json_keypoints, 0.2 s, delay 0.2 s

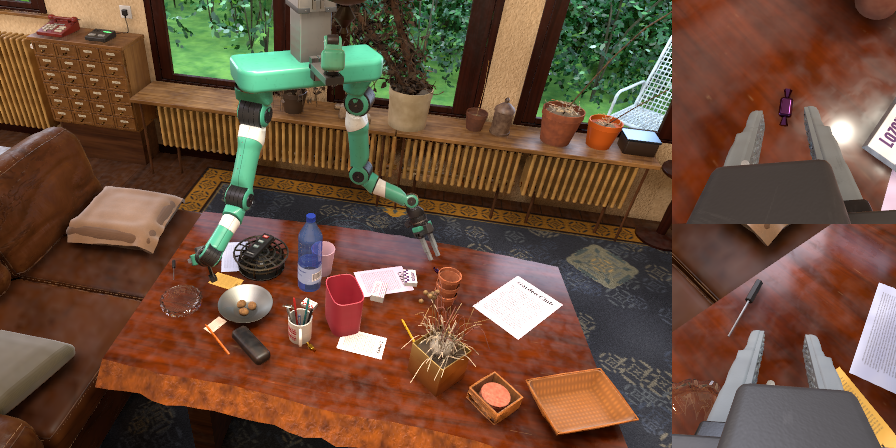R 85 -474 122, -76 -14 -64, -16 99 -2, 34. L 303 446 69, 61 21 -77, 33 -94 0, 34. Base. Camera 1663 -602 1417, -74 33 -59, 37 93 5
{"right": {"points": [176.3, -456.9, 198.6, 89.5, -500.2, 123.0, 80.8, -447.4, 121.7]}, "left": {"points": [229.7, 420.9, 160.5, 311.6, 421.0, 68.7, 293.7, 472.0, 68.7]}, "base": [0.0, 0.0, 0.000]}

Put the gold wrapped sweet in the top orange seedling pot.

{"right": {"points": [176.3, -456.8, 198.4, 89.6, -500.2, 122.8, 80.9, -447.5, 121.4]}, "left": {"points": [259.3, 429.7, 138.2, 329.5, 426.0, 37.3, 311.7, 477.0, 37.5]}}
